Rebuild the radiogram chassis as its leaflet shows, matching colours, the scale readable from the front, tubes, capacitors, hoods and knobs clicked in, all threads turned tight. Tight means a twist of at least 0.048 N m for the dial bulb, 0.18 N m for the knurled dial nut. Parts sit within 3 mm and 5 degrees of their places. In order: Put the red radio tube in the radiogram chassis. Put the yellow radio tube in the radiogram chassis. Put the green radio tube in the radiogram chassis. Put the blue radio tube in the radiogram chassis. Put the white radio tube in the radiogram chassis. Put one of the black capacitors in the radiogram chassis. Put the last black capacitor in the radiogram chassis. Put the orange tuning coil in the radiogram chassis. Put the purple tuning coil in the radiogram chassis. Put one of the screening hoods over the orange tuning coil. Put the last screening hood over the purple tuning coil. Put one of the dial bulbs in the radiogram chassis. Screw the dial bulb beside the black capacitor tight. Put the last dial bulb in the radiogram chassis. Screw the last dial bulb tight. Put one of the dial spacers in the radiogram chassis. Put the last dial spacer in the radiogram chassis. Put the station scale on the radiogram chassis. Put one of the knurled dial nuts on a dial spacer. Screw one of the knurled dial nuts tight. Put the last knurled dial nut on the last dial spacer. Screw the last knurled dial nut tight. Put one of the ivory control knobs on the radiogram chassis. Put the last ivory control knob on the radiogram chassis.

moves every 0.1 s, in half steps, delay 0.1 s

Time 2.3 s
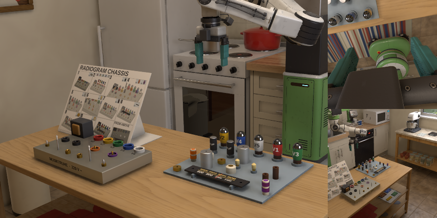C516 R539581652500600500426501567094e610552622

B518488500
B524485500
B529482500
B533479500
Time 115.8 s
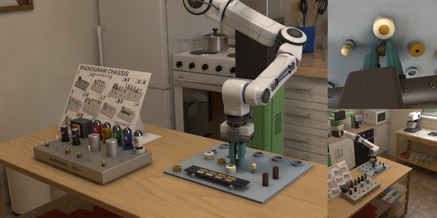C516 R553650593500600500412500548013e608567649

hold
hold
R498476500
R492446503500498500500
R470420506500490500500e509462485
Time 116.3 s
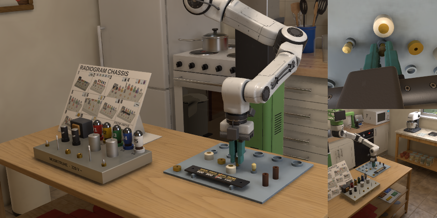C516 R553645594500600500412500547013e609564649

R443410512500480500500e498466472
R411416518500470500500e481480457
R393432521500464500500e462496444
R381446524500460500500e446508435
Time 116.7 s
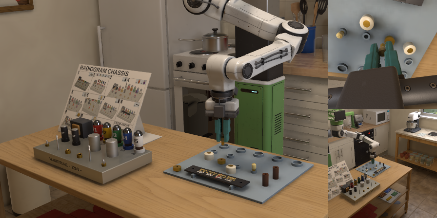C516 R537628597500600500405500530013e606560641

R375458524500458502500e431514432
R373466524500456502500
R371474526500454500500
R369480527502454500500
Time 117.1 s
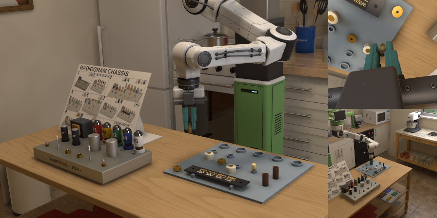C516 R511620602500600500400500499013e589565627

R367484527502454502500e388520439
R369488527500454502500
R369492527498454500500e379510452
R369498527500454500500e377490452
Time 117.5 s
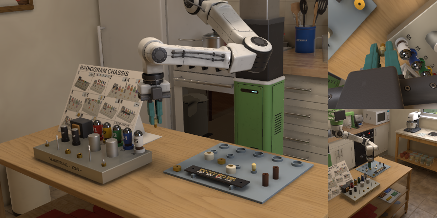C516 R480616608500600500407500463013e565569616

R369500527500454500500e375486460
R369504525500454502500e372496478
R367510527500454502500e371506492
R369516527500456502500e372506502
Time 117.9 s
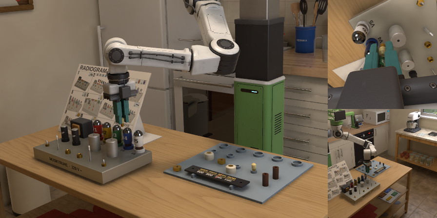C516 R453617614501600501424501435013e538568611

R369520525498456502500e373504512
R371526522498456502500e375502522
R373536524498456500500e378500530
R383550522500458502500e388508539
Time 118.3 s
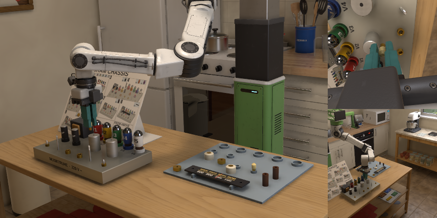C516 R429622619501600500444501417013e512569615

R399560519498464502500e405514546
R435562510498476502500
R466554504498488502500
R488534497
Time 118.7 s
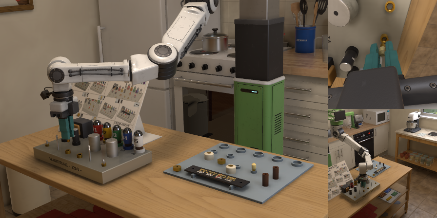C516 R414633622501600500461500408013e497572624

hold
hold
R502502498
hold
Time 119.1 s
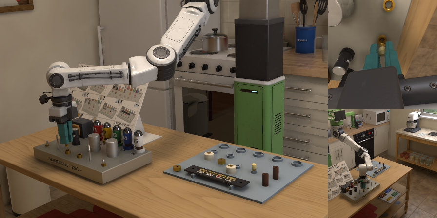C516 R414635622500600500461500408013e497573624

hold
R500510500
R500520500
R500522500
R502518500
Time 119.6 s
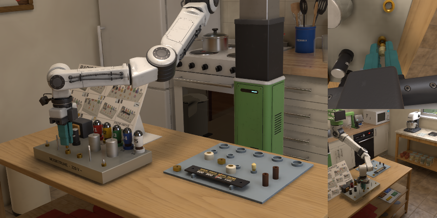C516 R414637621500600500461500408013e497574625

R502514500
R500514500
R500510500
hold
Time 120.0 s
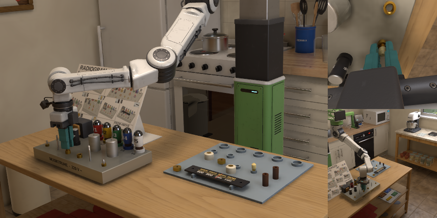C516 R414640621500600500461500408013e497574625

hold
R500506500500546500500
R500506500500592500500e497482490
R500506500500616500500
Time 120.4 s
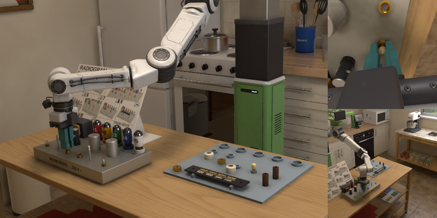C516 R414640621500600500435500424013e497573625

R500506500500618500500
R500506500498618500500e495480488
R500506500498618500500
R500506500498620500500
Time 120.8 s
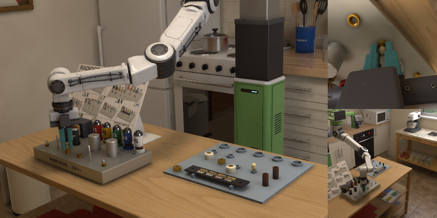C516 R414640621500600500400500507013e496569623

R500506500500620500500
R500506500500620498500e495480492
R500506500498618500500
R502506500498618500500
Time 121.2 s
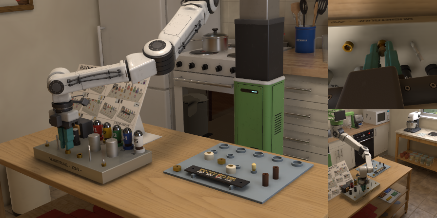C516 R414640621500600500431500572013e495567621

R502506500500618500500e497482492
R502506500500620498500
R502506500498620500500
R502506500498618500500
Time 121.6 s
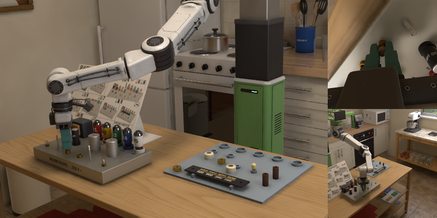C516 R414640622500600500508500600013e495564620

R502506500498618500500e496484494
R502506498498618498500
R502506498500618500500
R502506498500618500500e498488494
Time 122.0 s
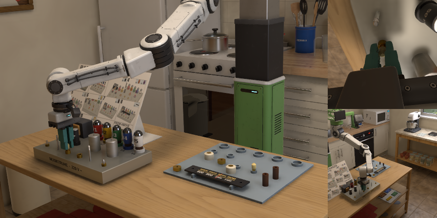C516 R414640622500600500579500561013e494562620

R502506498498618500500
R502506498498618500500
R500506498498618500500e496486496
R500506498498620500500
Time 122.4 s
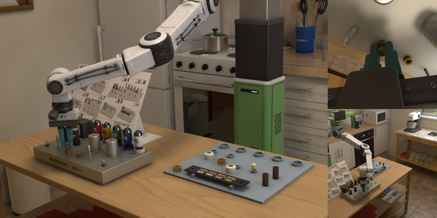C516 R414640622500600500596500472013e493560619

R500506498498620500500
R500506498498618500500
R500506498498610500511e498486496
R500504498500572500500
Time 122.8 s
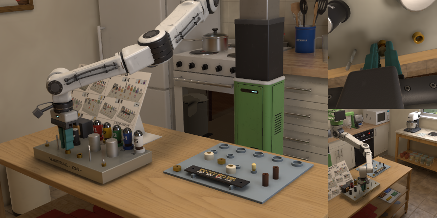C516 R414640622500600500554500416013e493558619

R500504498500530500500
hold
hold
hold
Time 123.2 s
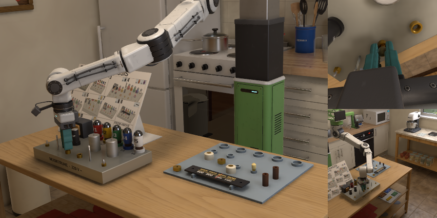C516 R414640622500600500542500409013e493557618

hold
hold
hold
hold
R500502500500454500500
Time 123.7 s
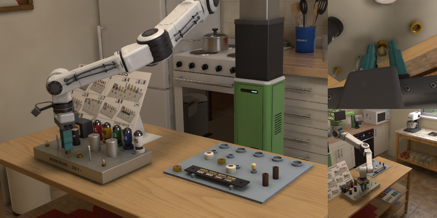C516 R414640621500600500545500411024e493558618

R500502500500408500500
R500502500500386500500e504502500
R500502500500384500500
R500502500500382500500
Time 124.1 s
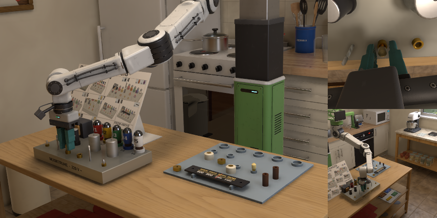C516 R414640621500600500592500460024e493559619

R502502502500382500500
R500500502500382500500e504504500
R500502500500382500500
R500502500500382500500
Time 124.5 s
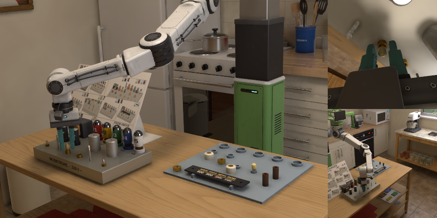C516 R414640621500600500591500542024e494561619

R500502500500384500500e502504502
R500502500500384500500
R500502500500382500500
R500502500500382500500e504508502
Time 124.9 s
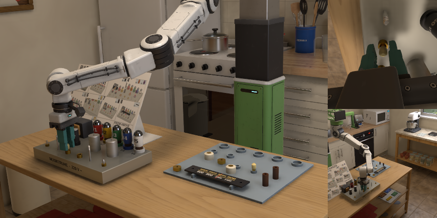C516 R414640621500600500530500595024e495564620

R500502500500382500500
R500500500500384500500
R500502502502384500500e504508504
R500502500500382500500
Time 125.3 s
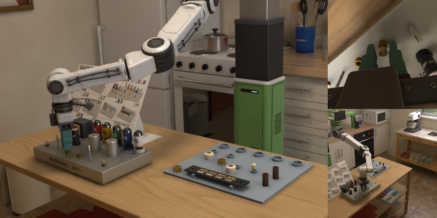C516 R414640621500600500449500586024e495566621

R500502500500382500500
R500502502500382500500e504512504
R500502500500382500500
R500502500500382500500
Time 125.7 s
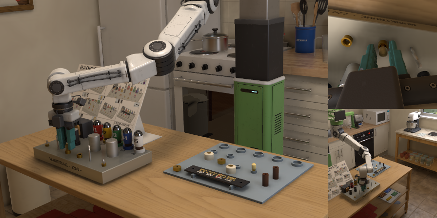C516 R414640621500600500402500519024e495569622

R500502500500384500487e504512506
R500502500500384500500
R500500500500390500500
R500502502500428500500e502506502
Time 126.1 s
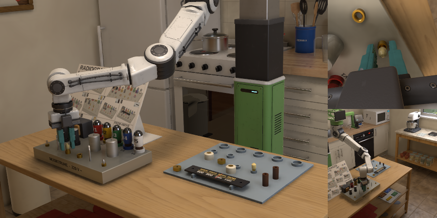C516 R414640621500600500423500436014e496572624

R500502500500480500500
R500502500500542500500
R500502500500590500500
R500502500500612500500e499480490
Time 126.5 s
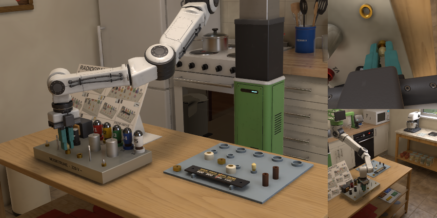C516 R414640621500600500409500458013e496571624

R500502500500616500500
R500502500500618500500
R500502500500618500500e499482492
R500502500498618500500
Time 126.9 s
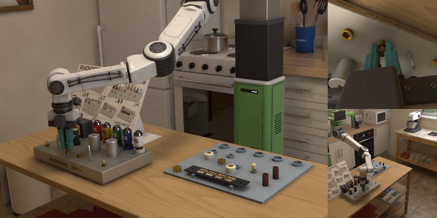C516 R414640621500600500408500539013e495568622

R500502500498618500500e499480490
R502502500500618500500
R502502500500616500500
R502502500500616500500e497482492
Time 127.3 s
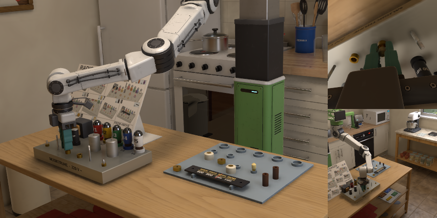C516 R414640621500600500468500595013e495565621

R502502500498618500500
R502502500498618500500
R502502500498618498500
R502502498500616498500e494482494
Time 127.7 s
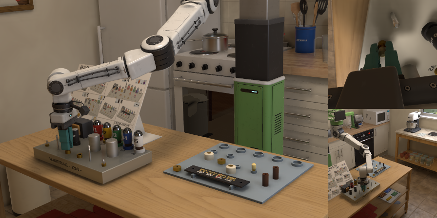C516 R414640622500600500558500582013e494563620

R502502498500616500500
R502502498498618500500
R502502498498618500500e498486496
R500502498498618500500
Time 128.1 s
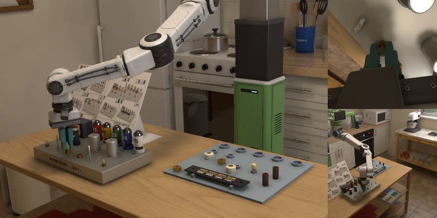C516 R414640622500600500599500512013e494561619

R500502498500618500500
R500502498498618500500e498484494
R500502498498616500500
R500502498498616500500
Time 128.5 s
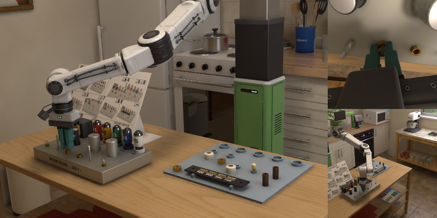C516 R414640622500600500582500443013e493558619

R500502498500610500511
R500502498500572500500
R500502498500530500500
hold
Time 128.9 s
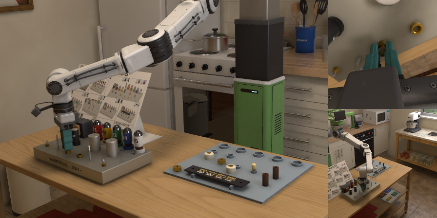C516 R414640622500600500541500409015e493558619

hold
hold
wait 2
R500502500500454502500e502494496
R500502500500406500500
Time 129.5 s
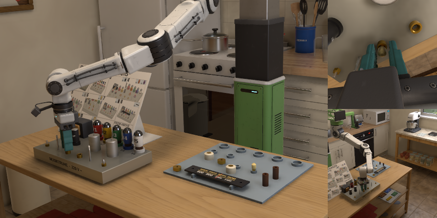C516 R414641621500600500544500410024e493558619

R500500500500384500500
R500502502500384500500e502504500
R500502500500382500500
R500502500500382500500
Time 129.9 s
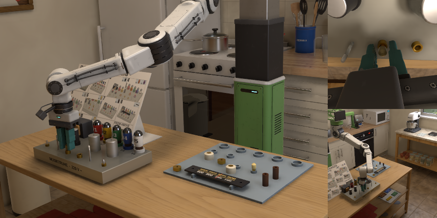C516 R414640621500600500595500469024e493559619

R500502500500382500500e504506502
R500502500500384500500
R500502502500384500500
R500502502500382500500e502506500
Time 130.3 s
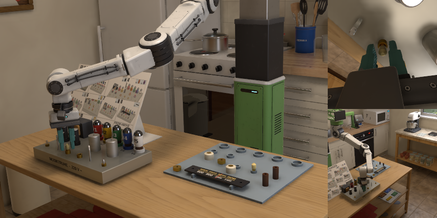C516 R414641621500600500586500550024e494562620

R500500500500382500500
R500500498500382500500
R500502500500382500500e502508504
R500504502502382500500
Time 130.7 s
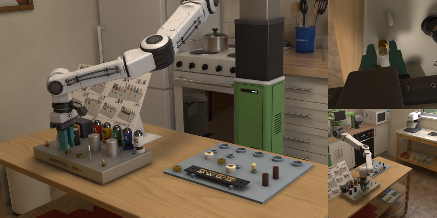C516 R414640621500600500520500598024e495564620

R500502500500384500500e502506502
R500502500500384500500
R500502500500382500500
R502502502502382500500e504510504
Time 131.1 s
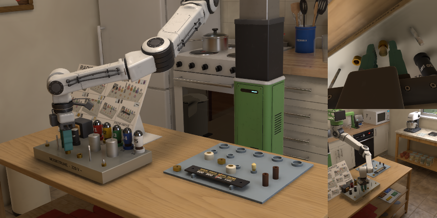C516 R414640621500600500441500581024e495567621

R500502500500382500500
R500502500500382500487
R500504500500384500500e502512506
R500500500500392500500
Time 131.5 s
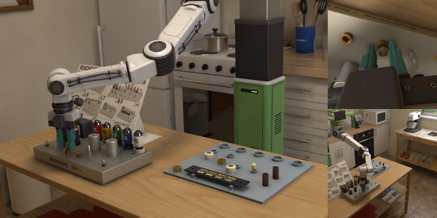C516 R414641622500600500400500510024e496569623

R500500500500430500500
R500502502500478500500
R500502500500540500500
R500502500500590500500e499482490
